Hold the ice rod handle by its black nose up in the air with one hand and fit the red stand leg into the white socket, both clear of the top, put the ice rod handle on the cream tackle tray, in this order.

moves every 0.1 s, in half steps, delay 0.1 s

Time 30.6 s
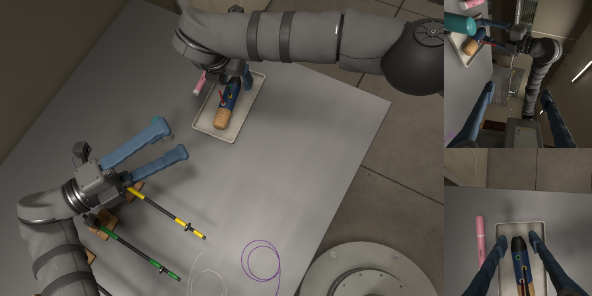C569 R479684356513597522594495466048e548609314 L456641304587501549500400502102e451621210

R500462500
R500436500
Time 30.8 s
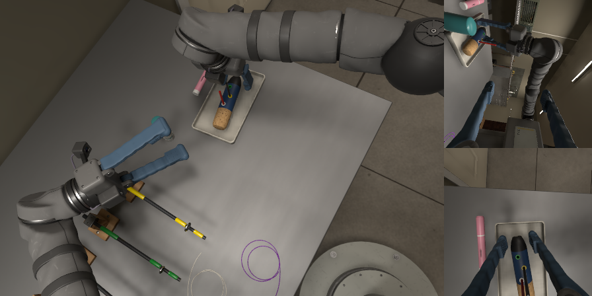C569 R479683356513597522594495467048e548609314 L456641304587501549500400502102e451621210

R502418501
R500398500
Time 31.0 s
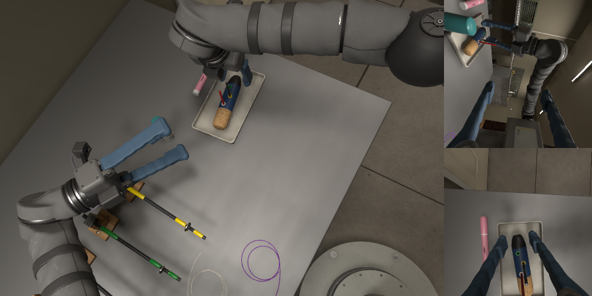C569 R479678356513597523594495467048e549607316 L456641304587501549500400502102e451621210

R500386500
R500384500
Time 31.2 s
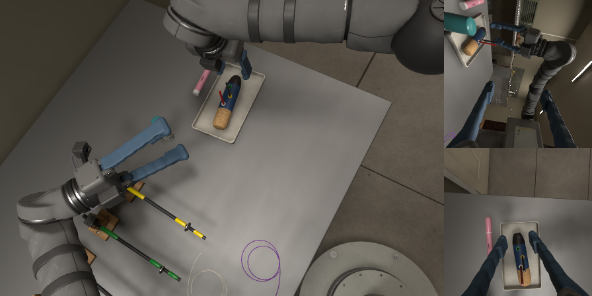C569 R479669356513597523594495467048e550602318 L456641304587501549500400502102e451621210

R500394500
R500426500
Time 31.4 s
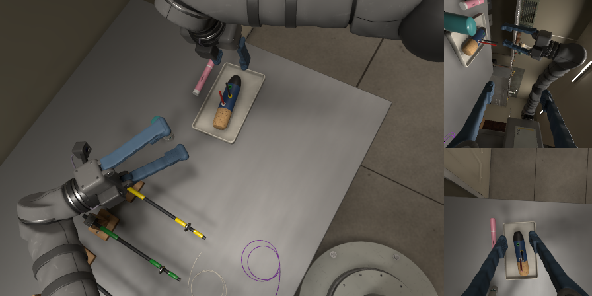C569 R479660356513597523594495467048e550597319 L456641304587501549500400502102e451621210

hold
hold
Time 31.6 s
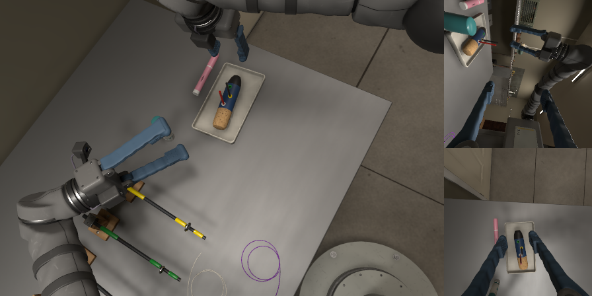C569 R478653356513597523594495467048e550592319 L456641304587501549500400502102e451621210

hold
hold
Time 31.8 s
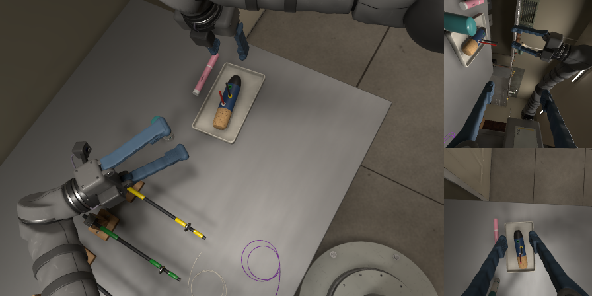C569 R479653356513597522594495466048e550591318 L456641304587501549500400502102e451621210

hold
hold
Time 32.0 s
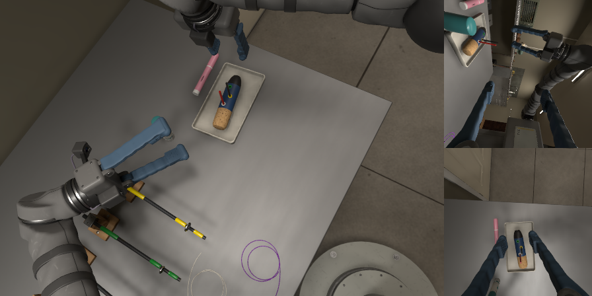C569 R479653356513597522594495466048e550591318 L456641304587501549500400502102e451621210

hold
hold
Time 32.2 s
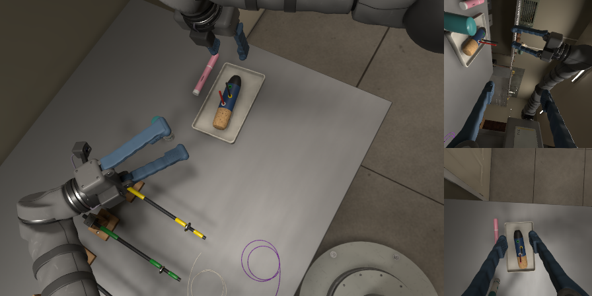C569 R479653356513597522594495466048e550591318 L456641304587501549500400502102e451621210

hold
hold
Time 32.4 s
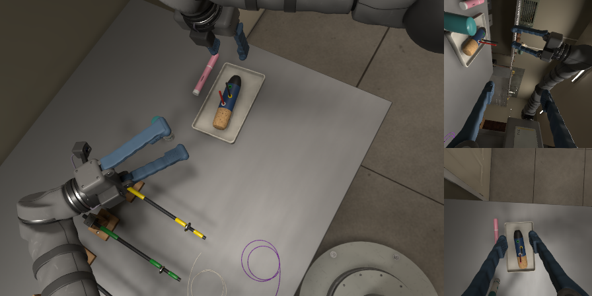C569 R479653356513597522594495466048e550591318 L456641304587501549500400502102e451621210

done
